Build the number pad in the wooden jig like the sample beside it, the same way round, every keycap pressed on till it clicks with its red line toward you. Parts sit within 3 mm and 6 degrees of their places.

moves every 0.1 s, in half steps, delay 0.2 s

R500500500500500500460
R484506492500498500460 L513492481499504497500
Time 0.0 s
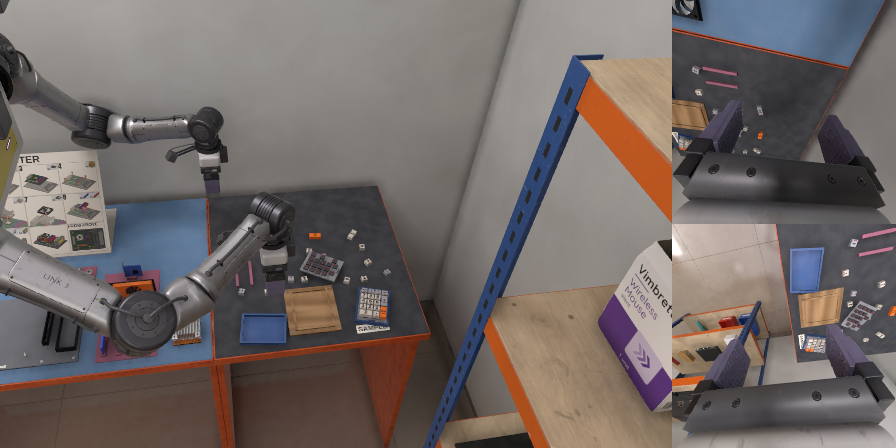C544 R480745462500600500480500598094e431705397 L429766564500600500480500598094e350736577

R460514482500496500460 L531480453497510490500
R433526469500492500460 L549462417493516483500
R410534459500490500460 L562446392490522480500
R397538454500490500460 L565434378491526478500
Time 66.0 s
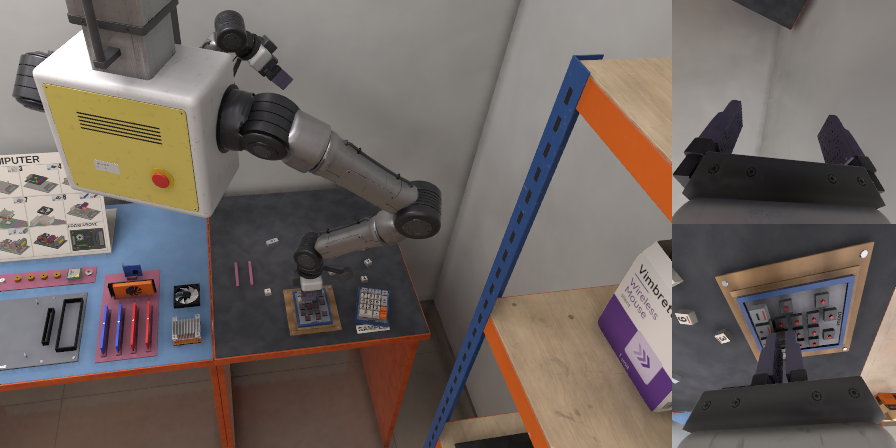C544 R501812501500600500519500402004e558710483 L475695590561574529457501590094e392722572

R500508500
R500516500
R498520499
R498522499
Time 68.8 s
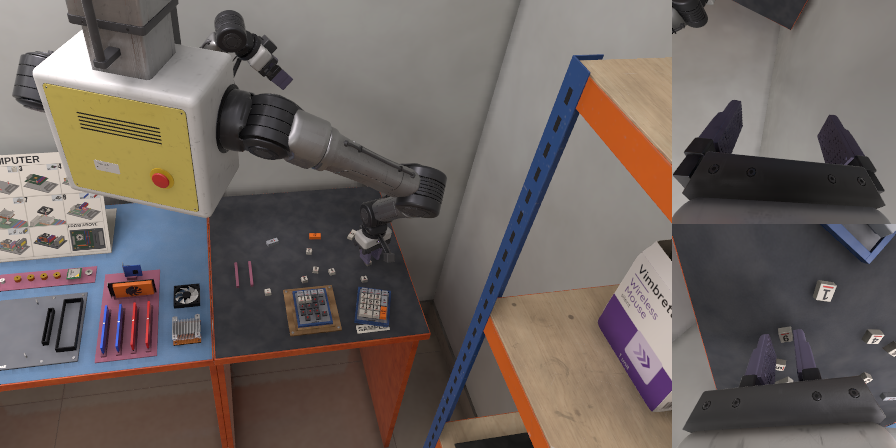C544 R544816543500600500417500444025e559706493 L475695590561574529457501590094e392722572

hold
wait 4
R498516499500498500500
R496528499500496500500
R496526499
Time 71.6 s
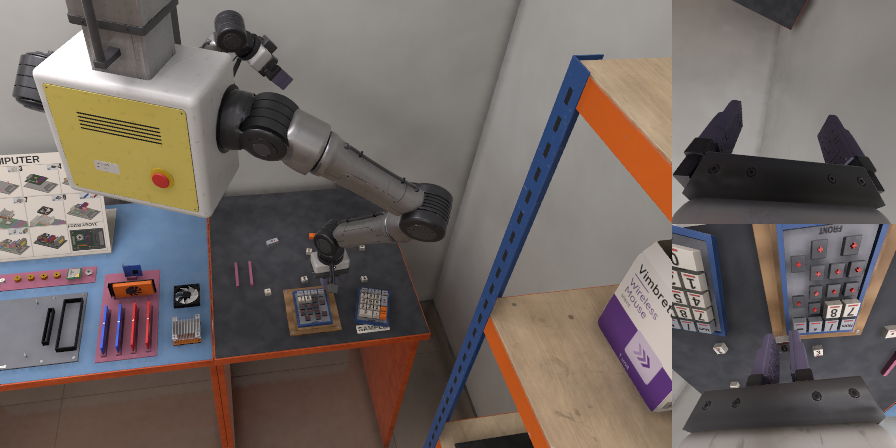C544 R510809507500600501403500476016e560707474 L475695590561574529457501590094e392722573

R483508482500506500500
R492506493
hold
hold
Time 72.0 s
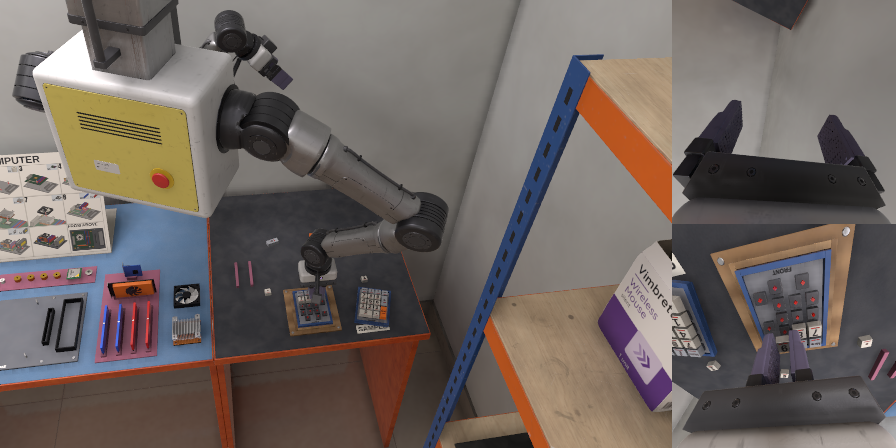C544 R505810502500600501402500481016e558709472 L475695590561574529457501590094e392722572

hold
hold
hold
R501500503
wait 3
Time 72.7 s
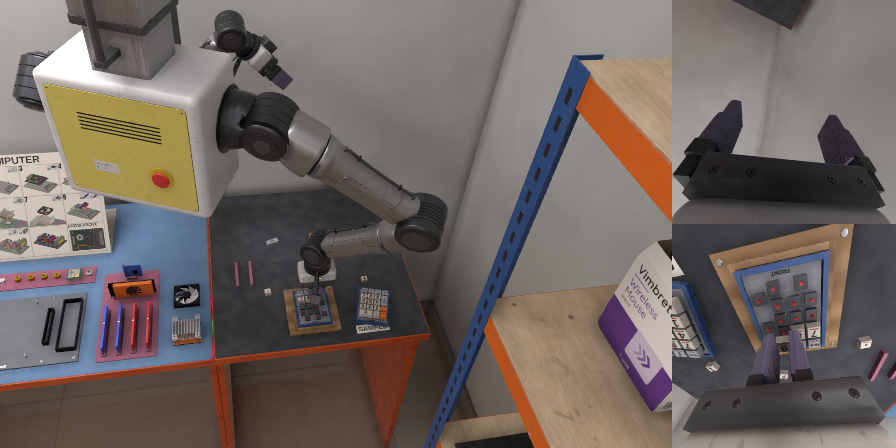C544 R505810502500600500402500481016e558709472 L475695590561574529457501590094e392722572

R501510498
R499518496
R499518496
R501512498
R502506501
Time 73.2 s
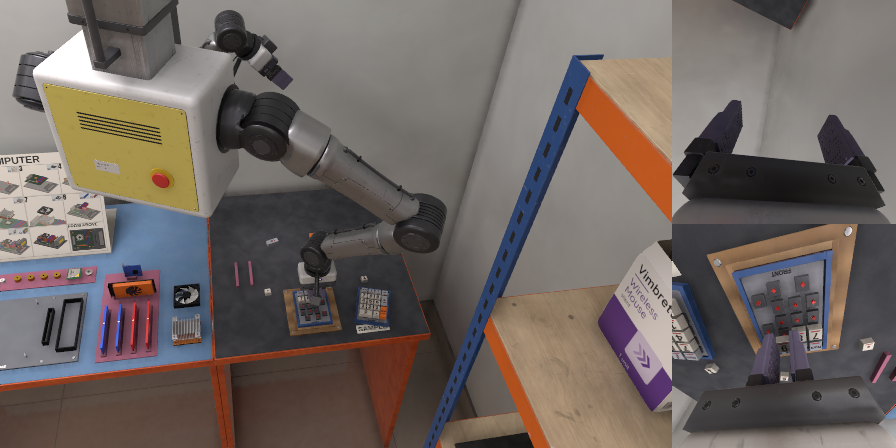C544 R505812502500600500402500481016e557710472 L475695590561574529457501590094e392722572

R500504500498500499510
R500502500498500499506
hold
hold
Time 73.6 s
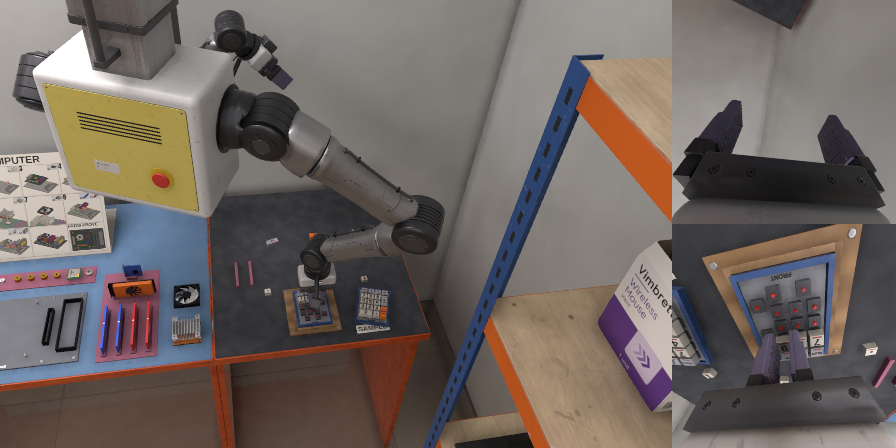C544 R505814501500600500402500481016e557711472 L475695590561574529457501590094e392722572

R500500500
R500494500
R500490500500500500479
R500492500
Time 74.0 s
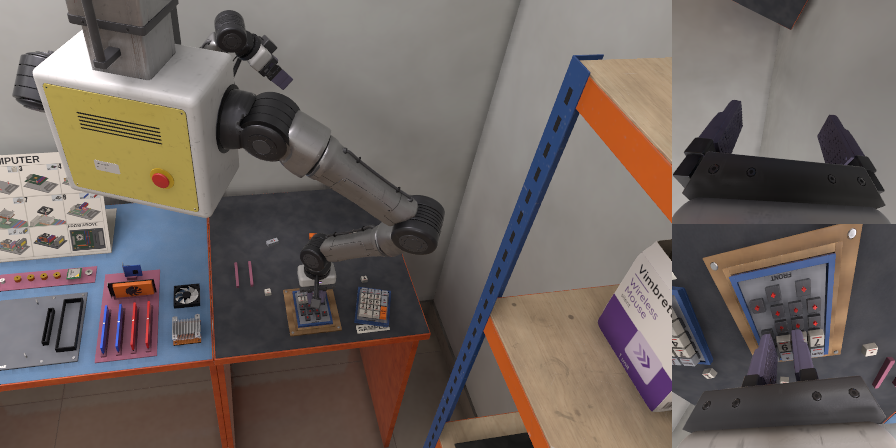C544 R505814501500600500402500481022e557711472 L475695590561574529457501590094e392722572

hold
hold
hold
R500508500
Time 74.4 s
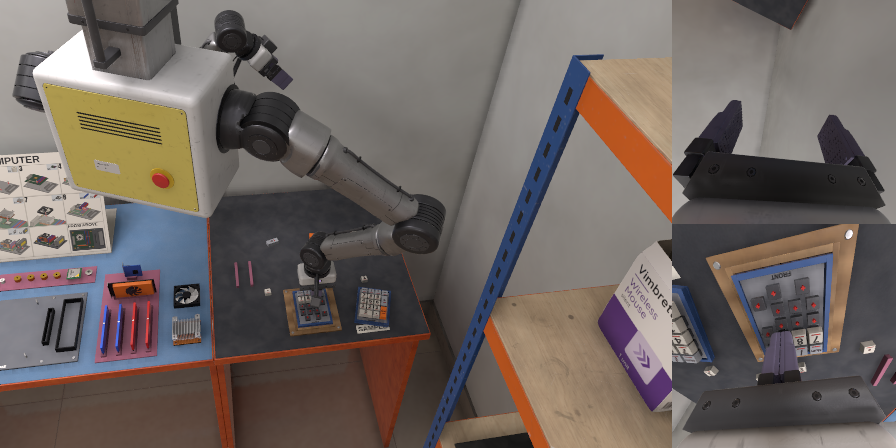C544 R505813501500600500402500481000e557710472 L475695590561574529457501590094e392722572

R500516500
R500520500
R500522500
R500522500
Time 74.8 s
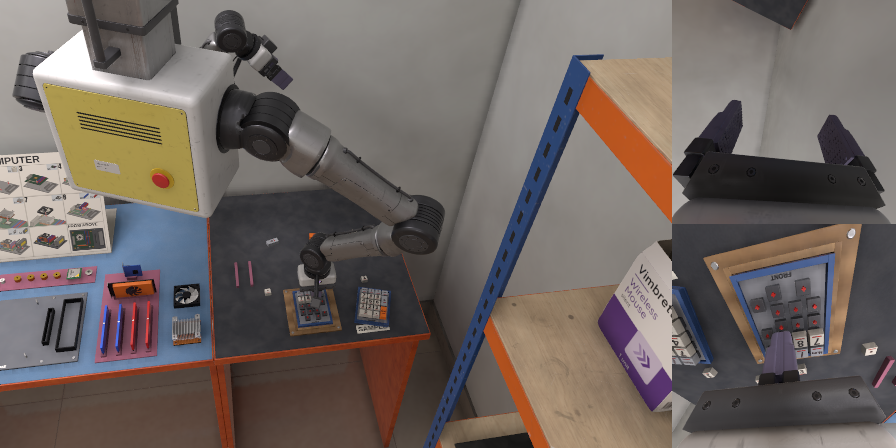C544 R505814501500600500402500481000e557711472 L475695590561574529457501590094e392722572

hold
hold
hold
R500502500
R497482503500498500525e508488507
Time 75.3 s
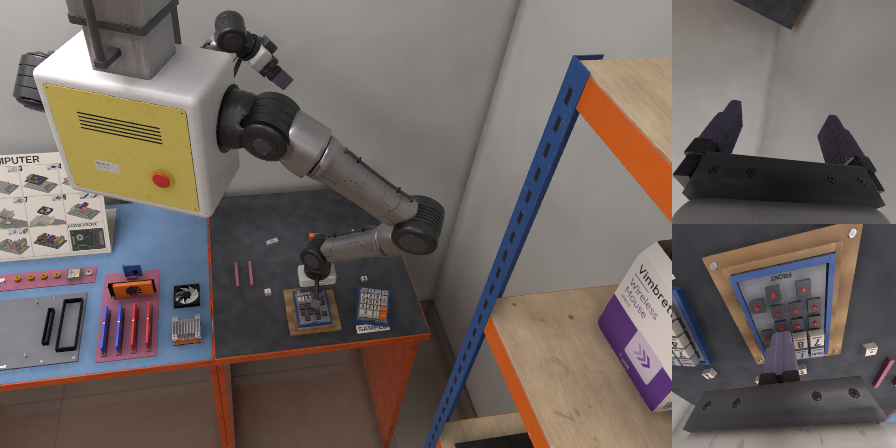C544 R505814501500600500402500481000e556711472 L475695590561574529457501590094e392722572

R487476521500480500500
R478482545500460500500
R460494569500438500500
R449498582500424500500
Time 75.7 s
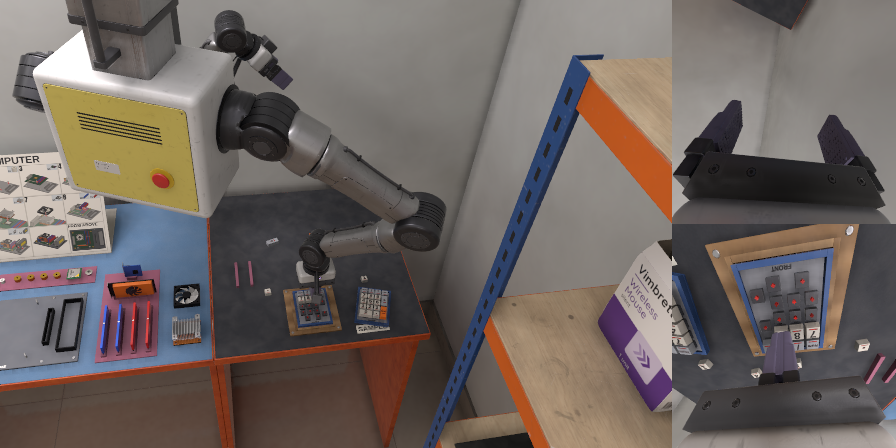C544 R504811504500600500404500472000e557710474 L475695590561574529457501590094e392722573

R447500588500416500500
R449500588500416500500
R449500588500416500500e469520597
R449500588500416500500
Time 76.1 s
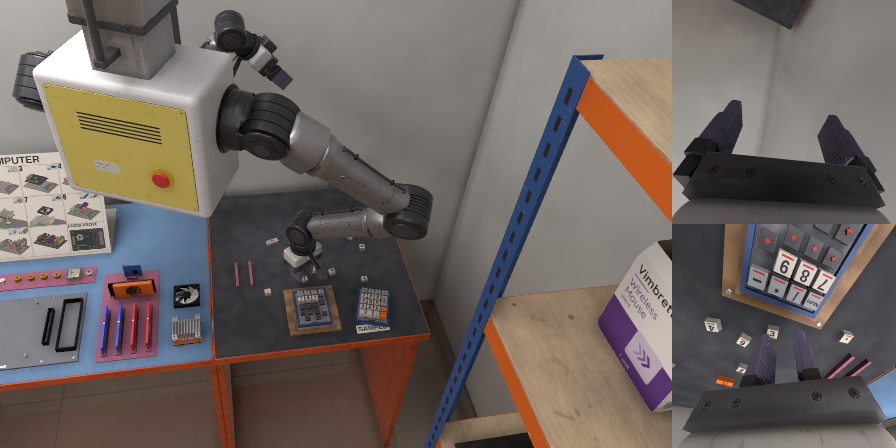C544 R494811521500600500432500427025e553716487 L475695590561574529457501590094e392722572

R448498590501414498500
R447500588500414500500
R447504588500416500500
R450508586500418500500
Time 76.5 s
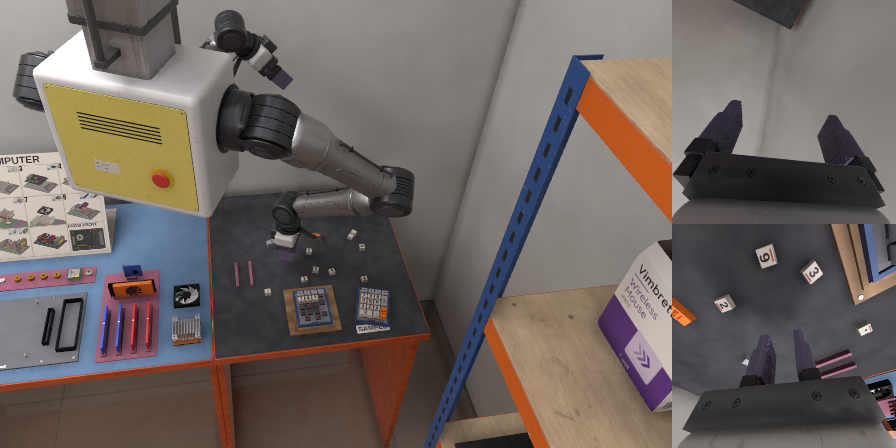C544 R482811541500600500494500400025e544720512 L475695590561574529457501590094e392722572

R458518572500430500500
R469524555500448500500
R481522532500468500500
R488514517500482500500
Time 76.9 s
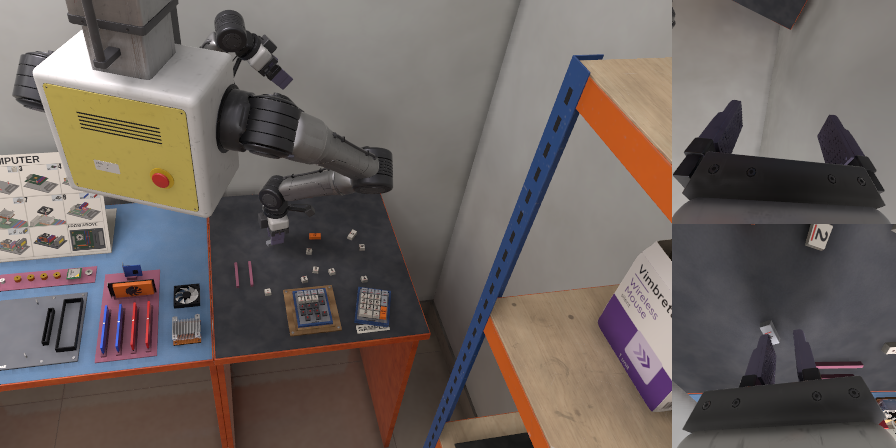C544 R473813556500600500539500408025e535720526 L475695590561574529457501590094e392722572

R496508507
hold
hold
hold
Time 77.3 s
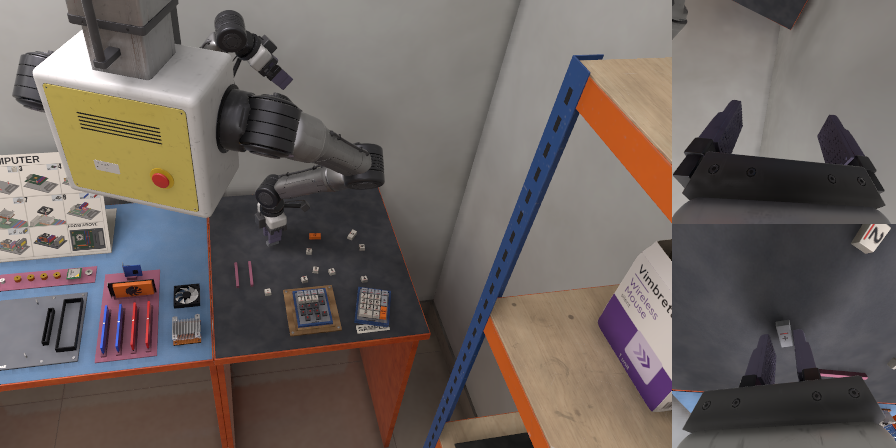C544 R471816559500600500549500413025e530721531 L475695590561574529457501590094e392722572

R500514500e494502504
R501526498
R500524500
R498512499502500501487
R500504500
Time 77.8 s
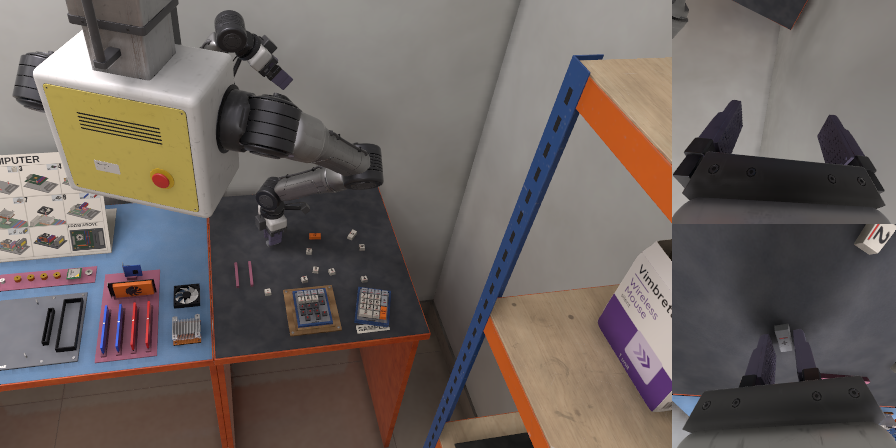C544 R471819559500600500549500413025e528722531 L475695590561574529457501590094e392722573

hold
hold
hold
hold
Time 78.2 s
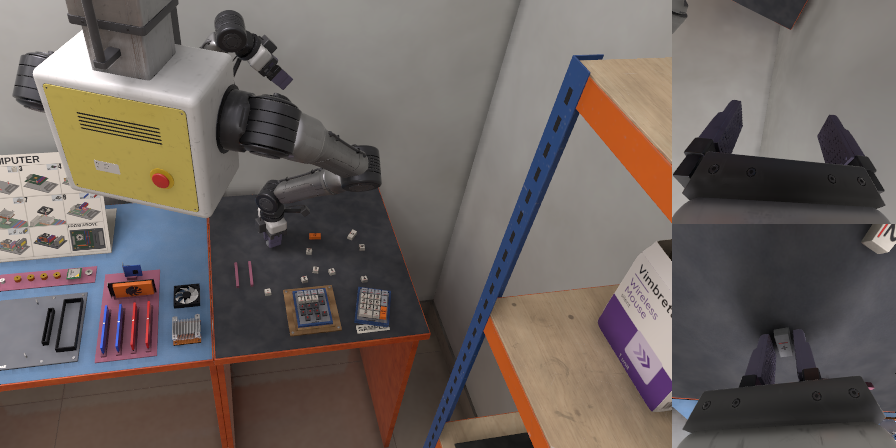C544 R471820559500600501549501413025e528722531 L475695590561574529457501590094e392722573

hold
R500496500
R500490500498500499495
R500478500
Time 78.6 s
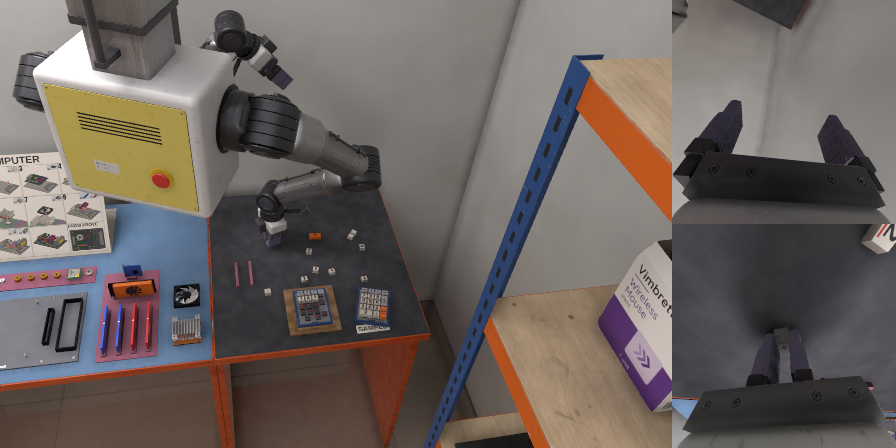C544 R471820559500600501549501413016e528722531 L475695590561574529457501590094e392722573

R503468499500504500500
R515456480502520501500
R530450455500542500500
R547468429500562500500
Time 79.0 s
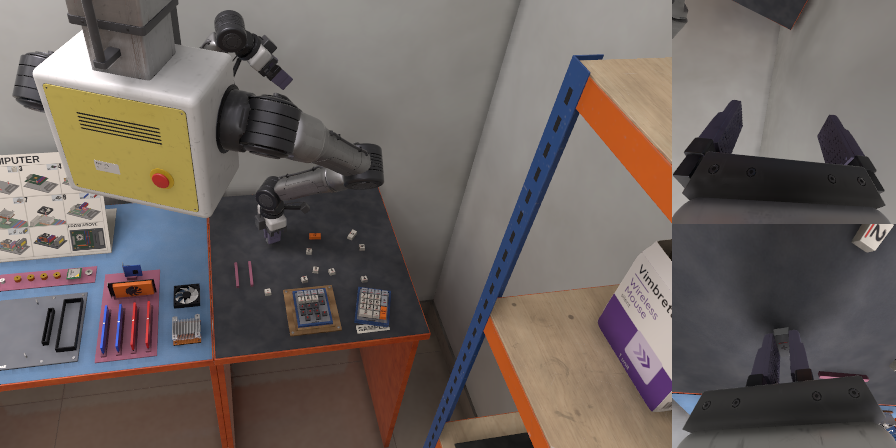C544 R471816559500600500548500412016e530721531 L475695590561574529457501590094e392722573

R556488417500576500500
R559500408499584502500
R559502408499584502500
R561502409500584500500e545486403
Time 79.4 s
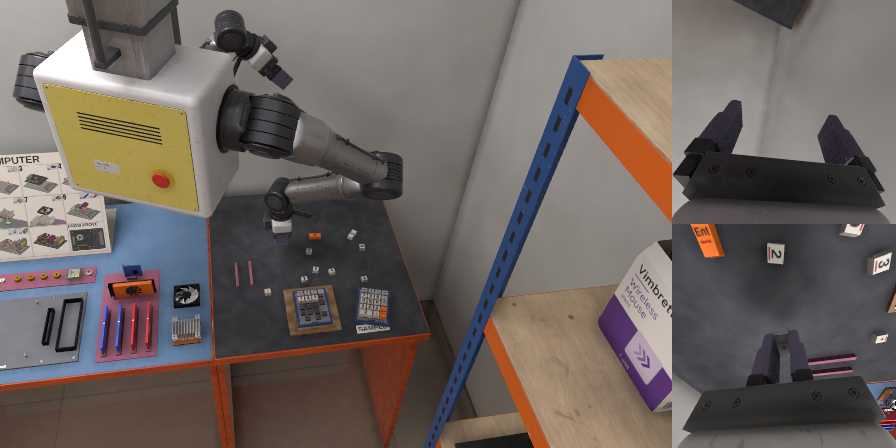C544 R481809544500600500503500400016e545719512 L475695590561574529457501590094e392722573

R560502411500584500500
R560500411500584500500
R561500409498584499500
R561500409498584499500
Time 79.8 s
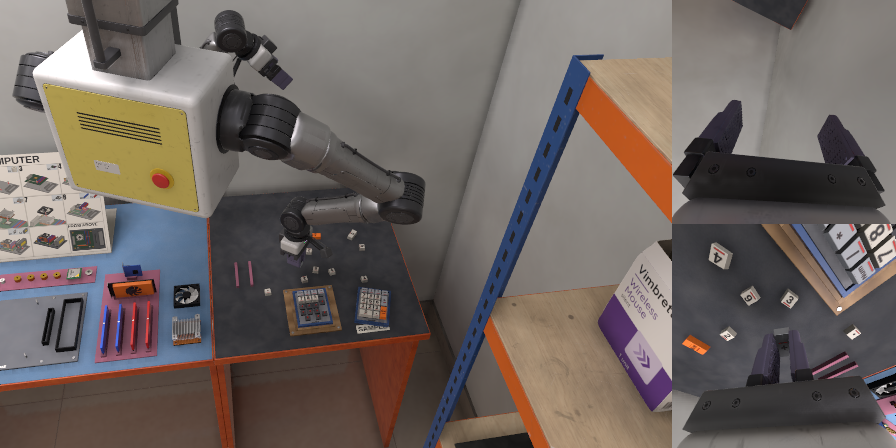C544 R494809525500600501445500416016e554715492 L475695590561574529457501590094e392722573

R557500414500580500500
R548502428500568500500
R538502445500552500500
R522504467500534500500
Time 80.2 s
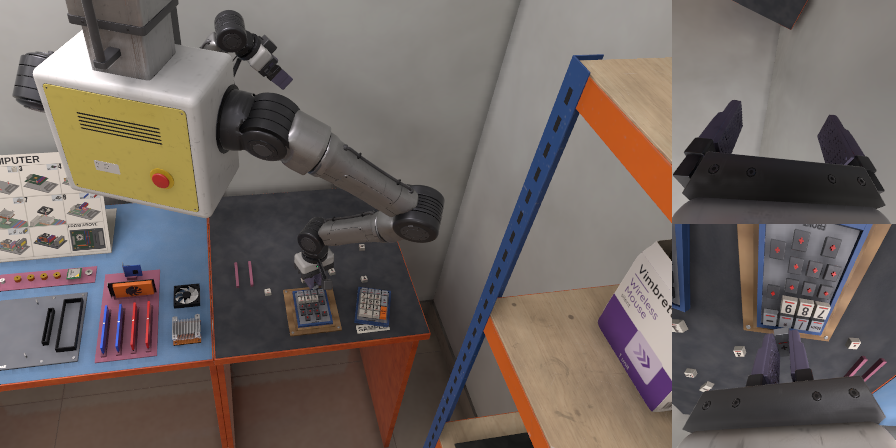C544 R505809509500600500411500455016e558710478 L475695590561574529457501590094e392722573

R512506483500518500500
R503506492
R503502499500502500500
hold
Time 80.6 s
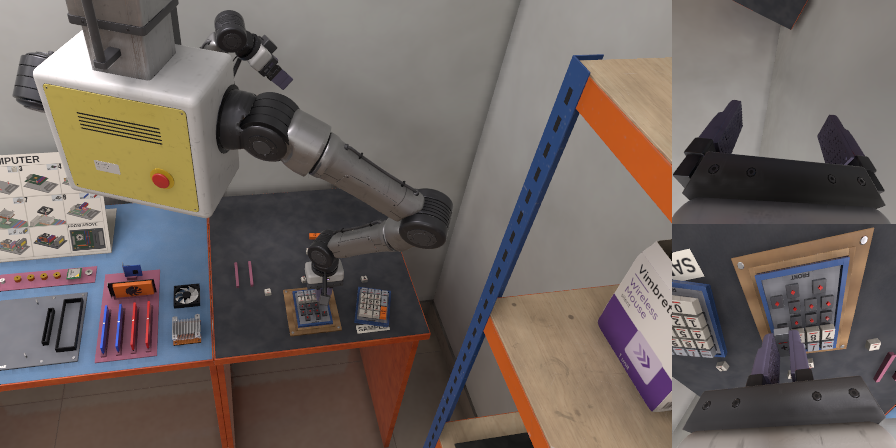C544 R510810501500600500402500481016e560706471 L475695590561574529457501590094e392722573

R500500500
hold
hold
R500510500
R500518500
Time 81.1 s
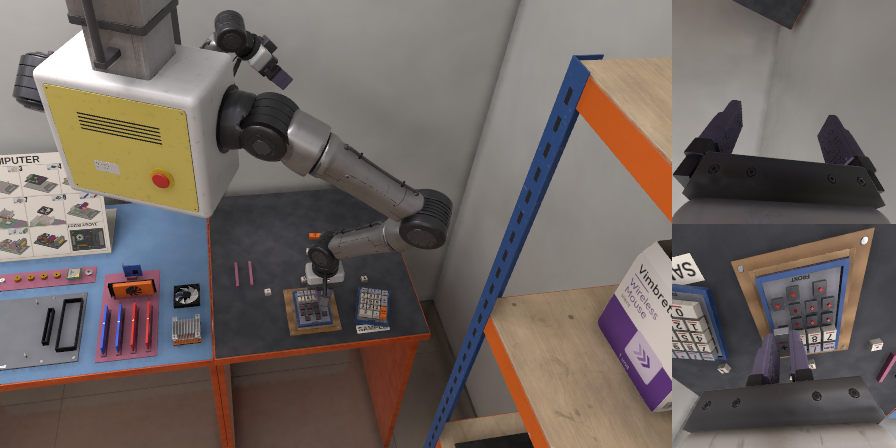C544 R510810501500600500402500481016e560706471 L475695590561574529457501590094e392722573

R498518499
R498512499
hold
R502504501500500500510
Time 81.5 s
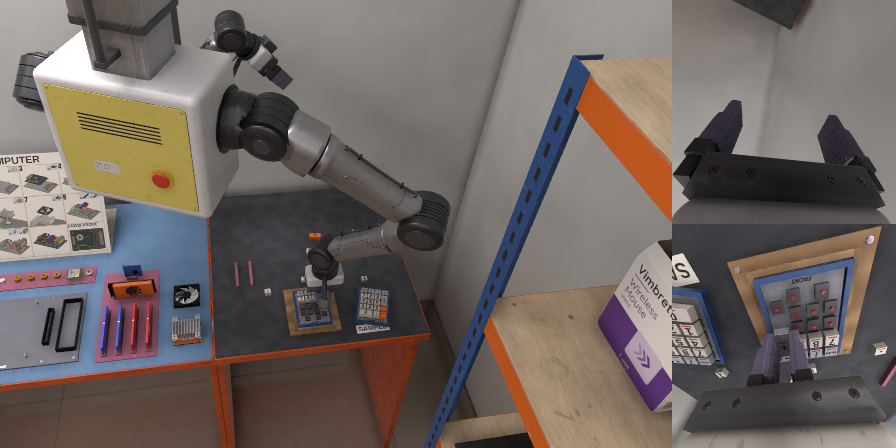C544 R510813500500600500402500481016e559708472 L475695590561574529457501590094e392722573

R500502500500500500506
hold
hold
hold
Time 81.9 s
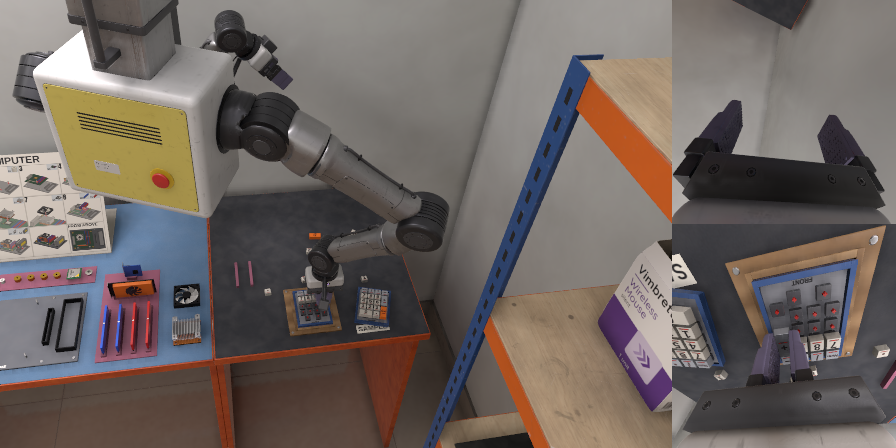C544 R510814500500600500402500481016e558708472 L475695590561574529457501590094e392722573

hold
hold
R500496500
R500490500500500500479
hold
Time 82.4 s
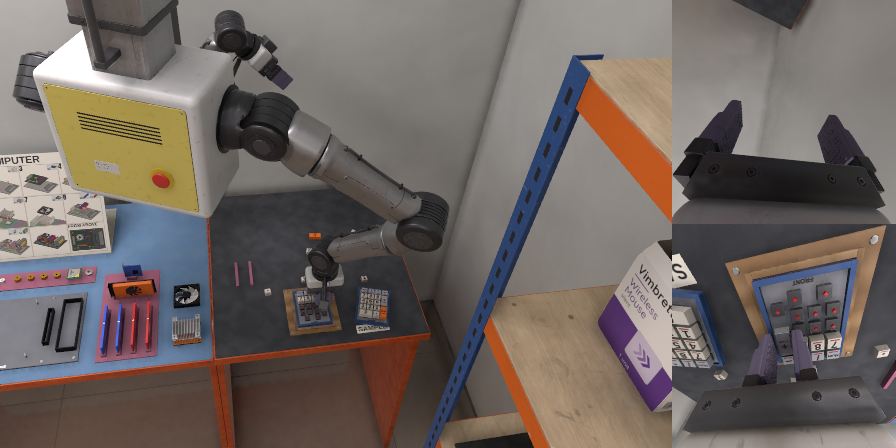C544 R510814500500600500402500481022e559708472 L475695590561574529457501590094e392722573

R500496500
hold
hold
hold
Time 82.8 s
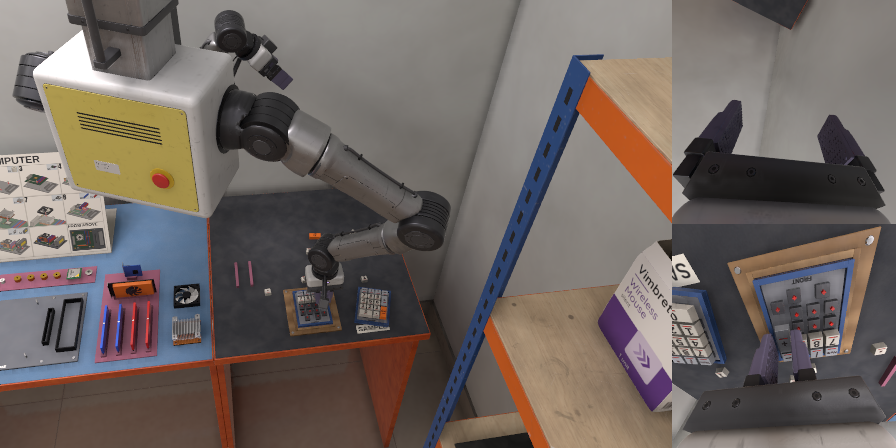C544 R510812500500600500402500481010e559707471 L475695590561574529457501590094e392722573

hold
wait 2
R500508500
R500516500
R500520500
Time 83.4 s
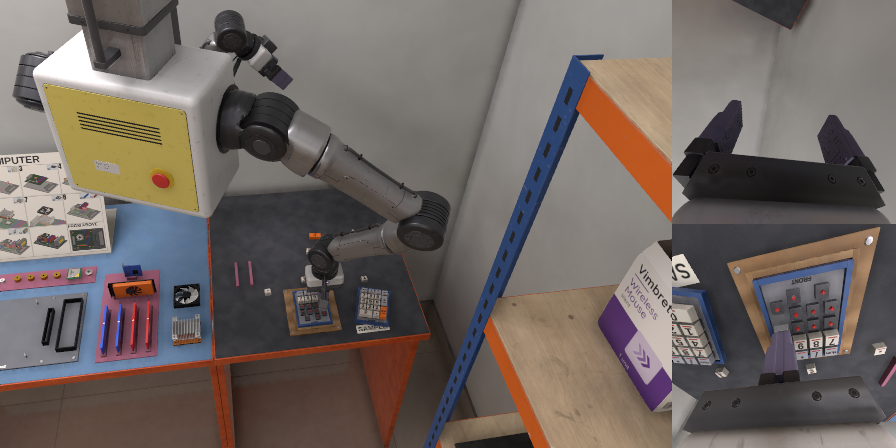C544 R510813500500600500402500481000e559707471 L475695590561574529457501590094e392722573

R500522500
R500524500e492514510
hold
hold
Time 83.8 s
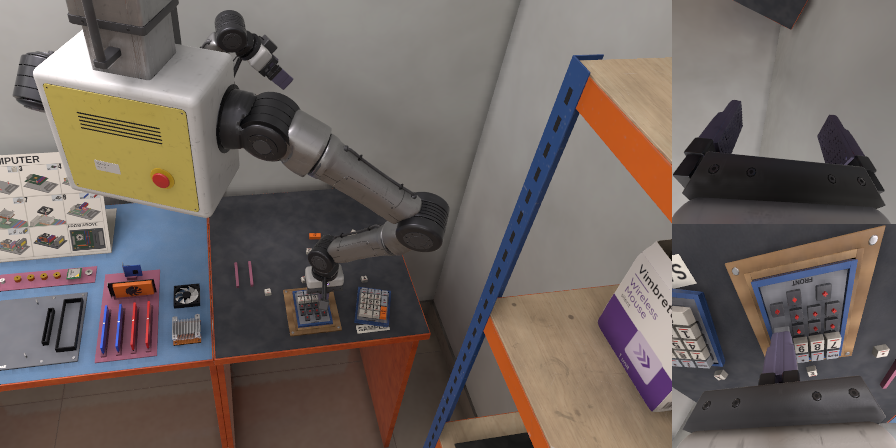C544 R510814500500600500402500481000e558708472 L475695590561574529457501590094e392722572

hold
R500502500
R501482503501500498525
R505476523500496500500
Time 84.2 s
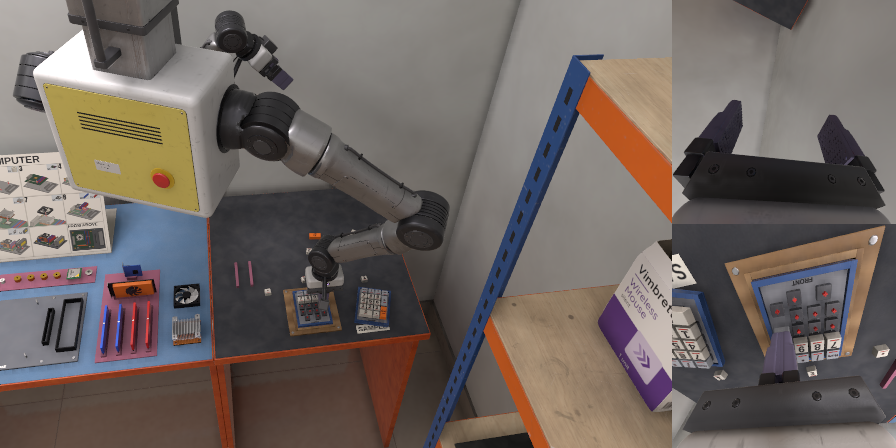C544 R510814500500600500402500481000e558708472 L475695590561574529457501590094e392722572

R512482546500492500500
R515494573500488500500
R515498585500484500500
R522504592500484500500
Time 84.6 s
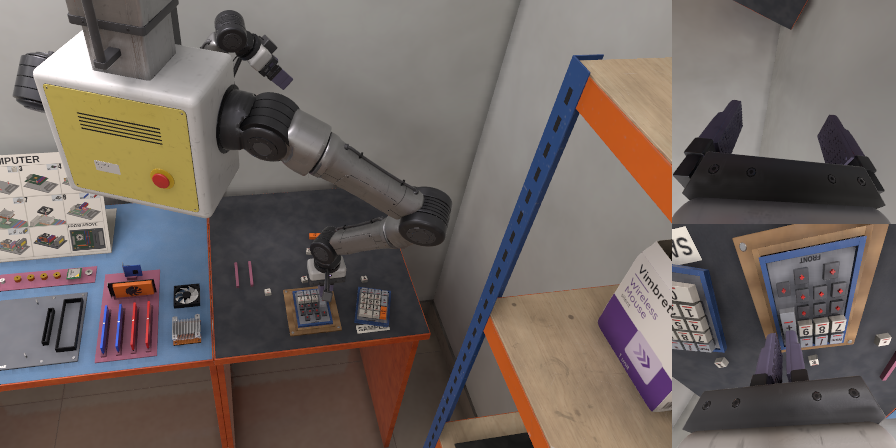C544 R512811507500600500402500478014e560706474 L475695590561574529457501590094e392722573

R520510591500484500500
R516518577500486500500
R510524558500490500500e488516542
R507522534500494500500
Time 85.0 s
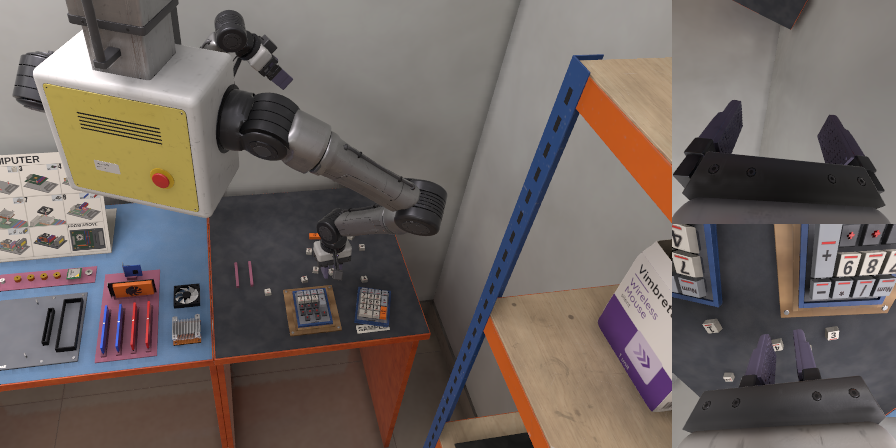C544 R516812525500600500406500467025e559709483 L475695590561574529457501590094e392722573

R504514518
R503508505
hold
hold
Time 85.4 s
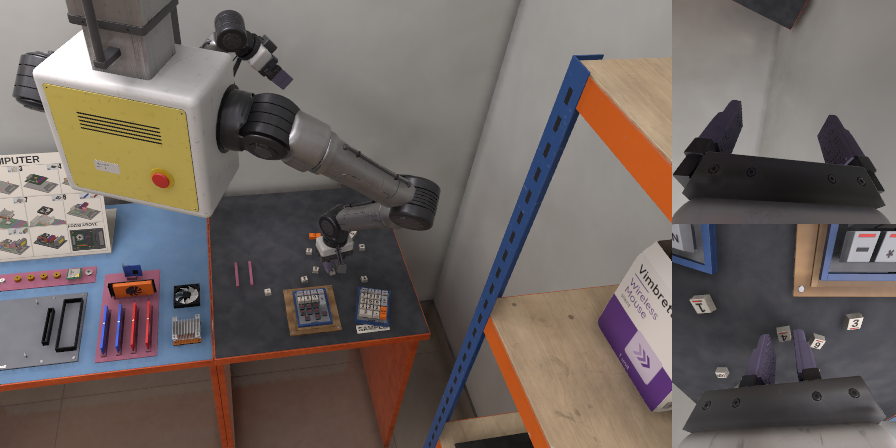C544 R517816532500600500407500463025e556712489 L475695590561574529457501590094e392722573

hold
R500514500500498500500
R500526500
R498524499
R498512499500500500487
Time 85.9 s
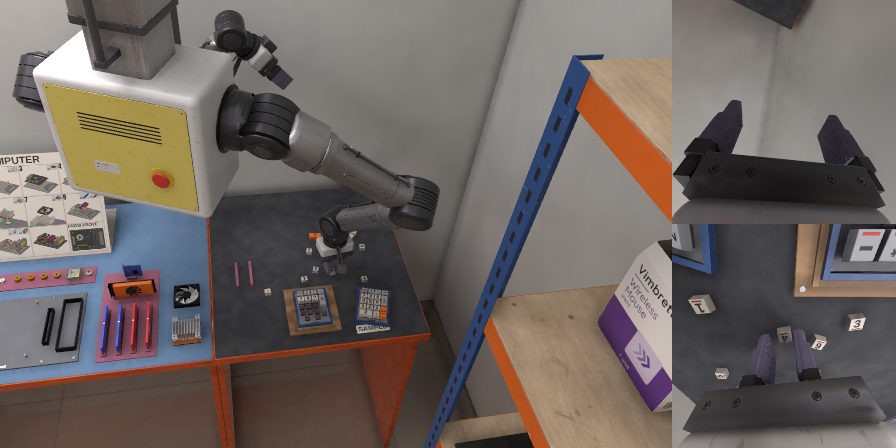C544 R517817532500600500407500463025e556712490 L475695590561574529457501590094e392722573

R500504500
hold
hold
hold
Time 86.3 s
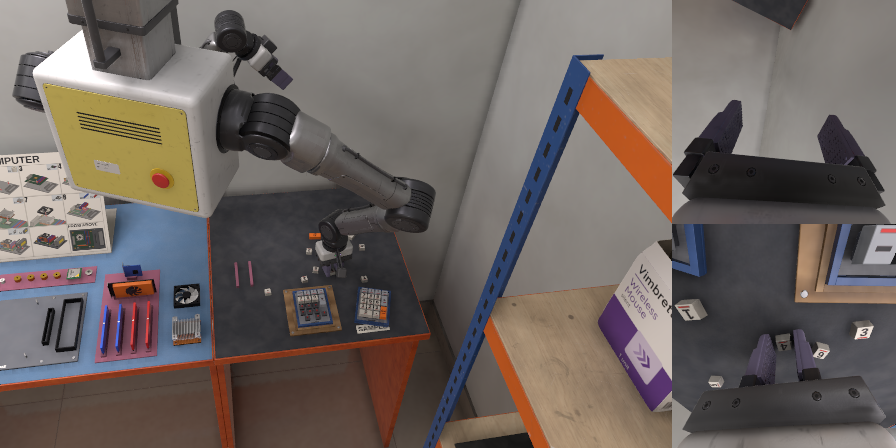C544 R517820532500600500407500462023e554714490 L475695590561574529457501590094e392722573

hold
R500500500500500500495
R500496500
R500490500
R500478500
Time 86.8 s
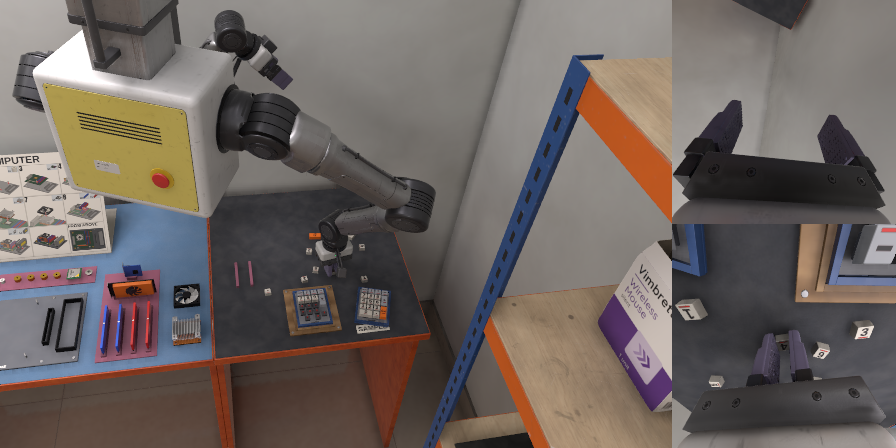C544 R517820532500600500407500462016e554714490 L475695590561574529457501590094e392722572

R497468495
R486456474500504500500
R471452448500508500500
R454468417500512500500
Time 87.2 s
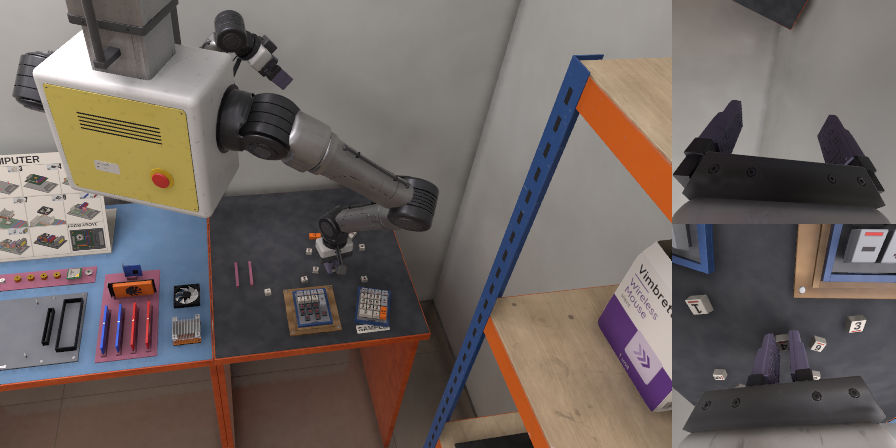C544 R517816532500600500407500462016e556712489 L475695590561574529457501590094e392722572

R445488401500516500500
R439500393500516500500
R441502395500516500500
R450500411500514500500e489512465
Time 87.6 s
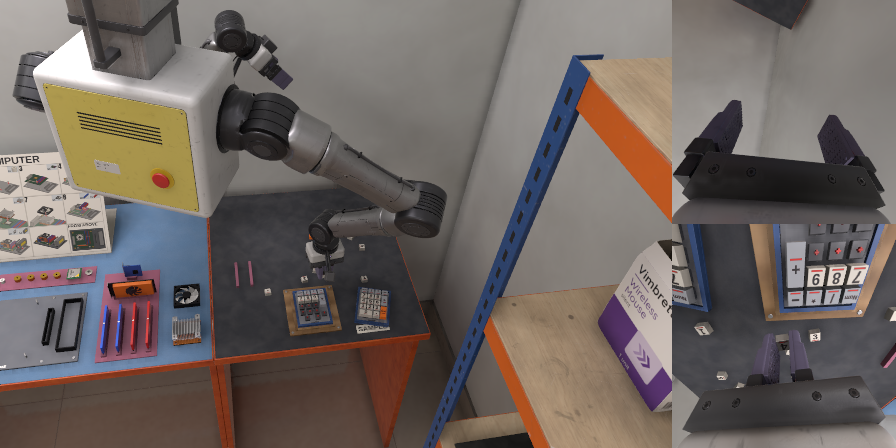C544 R509809517500600500405500470016e558709480 L475695590561574529457501590094e392722572

R462500432500510500500
R476504460499506502500
R487508477
R496506492500502500500
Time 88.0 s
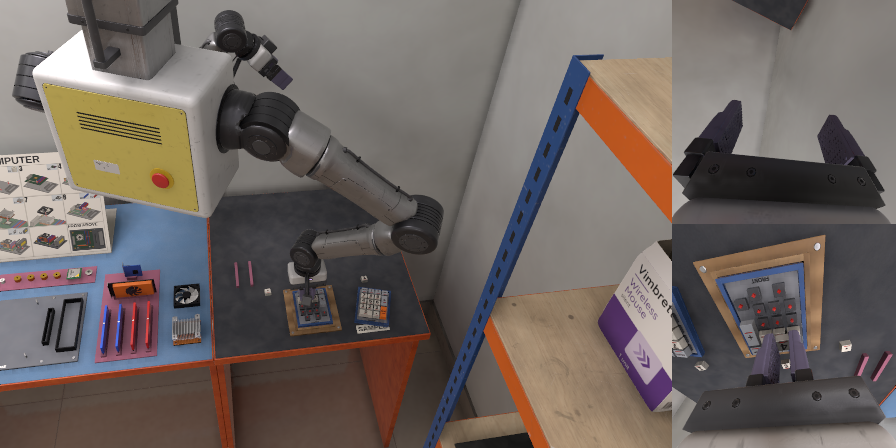C544 R498809498500600501402501479016e556712472 L475695590561574529457501590094e392722572

hold
hold
R500510500
R500518500
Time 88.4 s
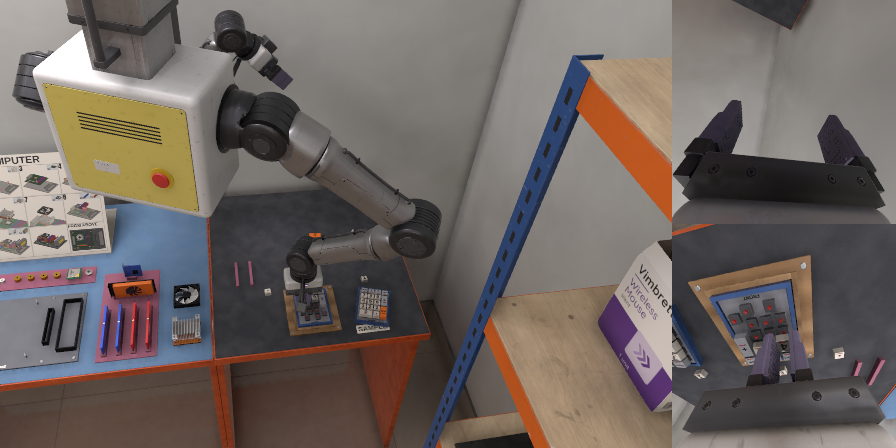C544 R497810495500600500402500481016e555713471 L475695590561574529457501590094e392722572

R500518500
R500512500
R500506500
R500504500500500500510
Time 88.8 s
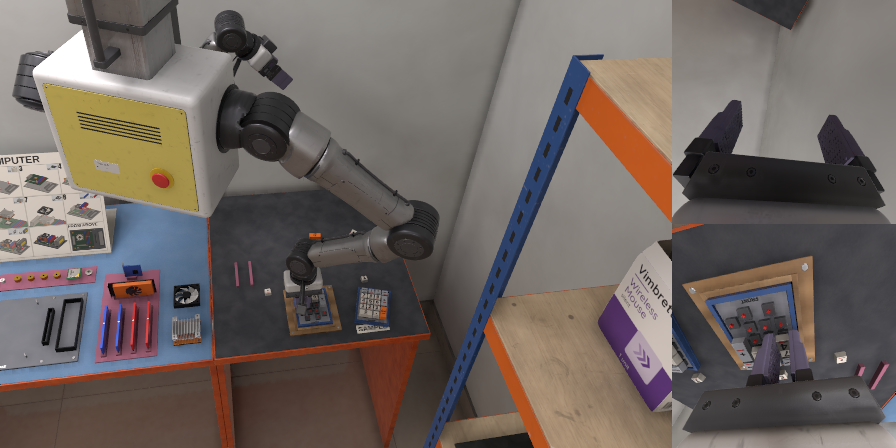C544 R497813495500600500402500481016e554714471 L475695590561574529457501590094e392722572

R500502500500500500506
hold
hold
hold
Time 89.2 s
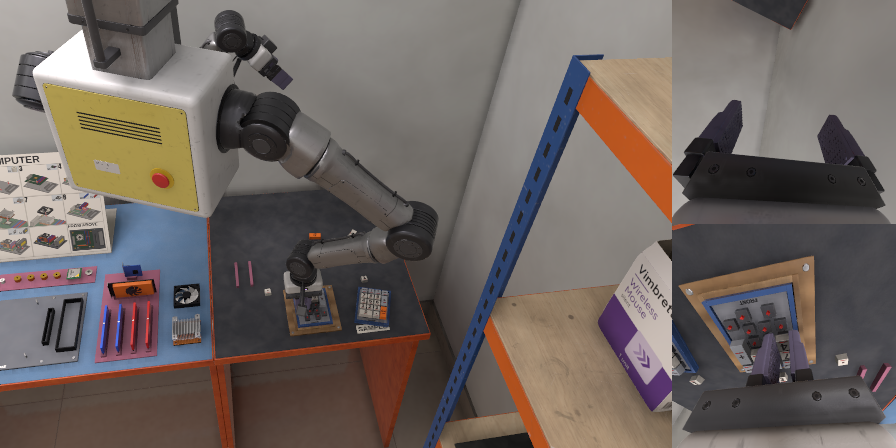C544 R497814495500600500402500481016e554715471 L475695590561574529457501590094e392722572

hold
hold
R500494500
R500490500500500500479
R500492500
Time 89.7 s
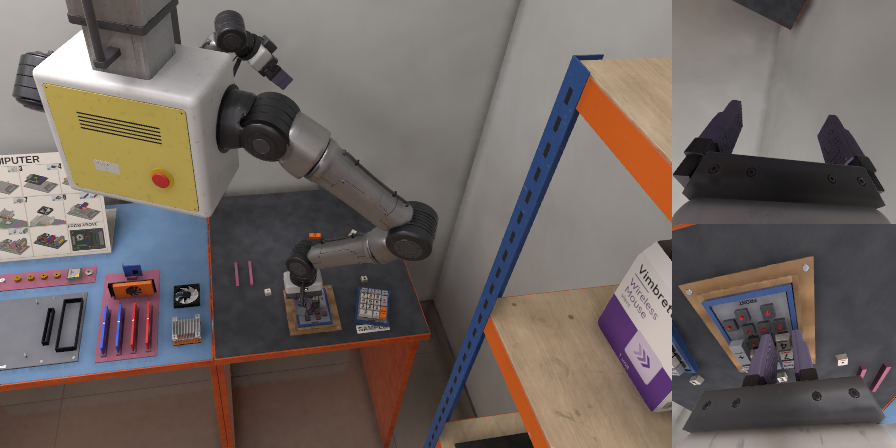C544 R497814495500600500402500481022e554715471 L475695590561574529457501590094e392722572

hold
hold
R500500500
hold
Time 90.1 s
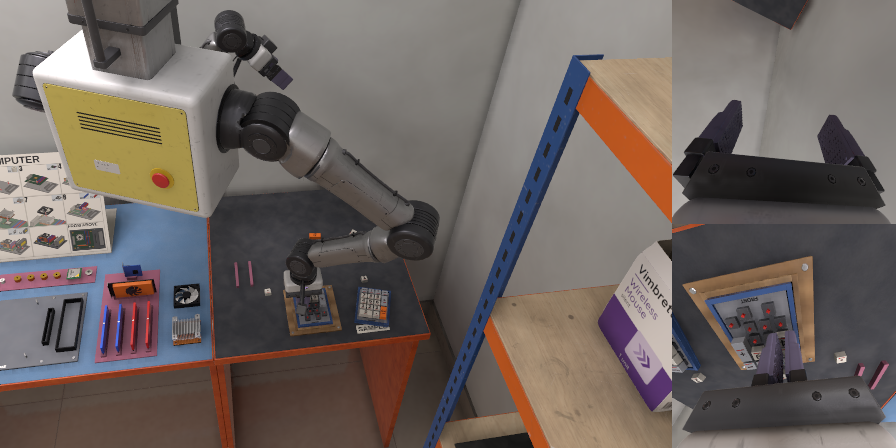C544 R497813495500600500402500481003e554714471 L475695590561574529457501590094e392722572

hold
R500508500
R500516500
R500520500
R500522500
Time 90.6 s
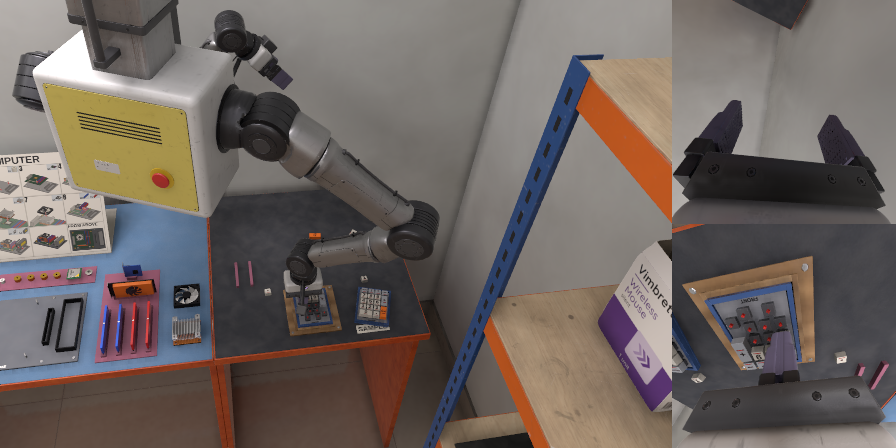C544 R497813495500600500402500481000e554714471 L475695590561574529457501590094e392722572

R500522500
hold
hold
hold
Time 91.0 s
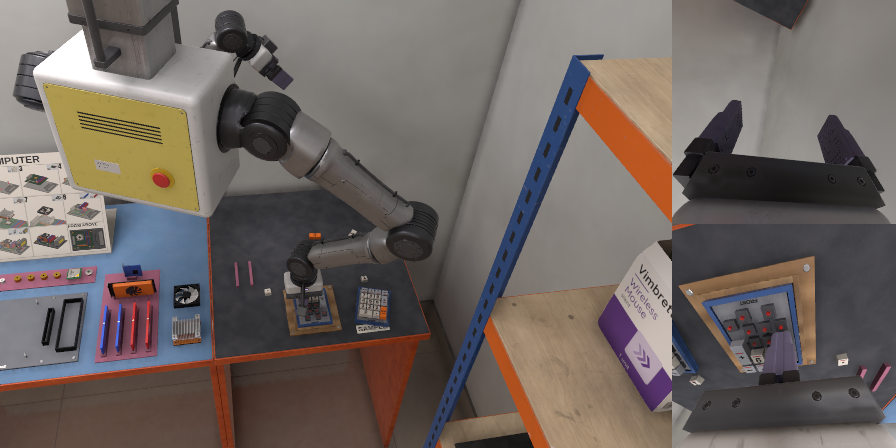C544 R497814495500600501402500481000e554715471 L475695590561574529457501590094e392722572

R500502500
R503482505498500499525
R515476524
R535482548500502500500
R551494572
